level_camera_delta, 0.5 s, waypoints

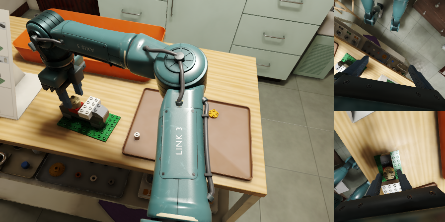R -224 495 436, 1 100 0, 34 -1 94, 42. L -368 372 208, 0 100 0, -98 0 -19, 110. Base. Camera 589, 5 78 63, 100 -7 0

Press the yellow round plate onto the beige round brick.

R583474506500515500503 L500500500 B500500500
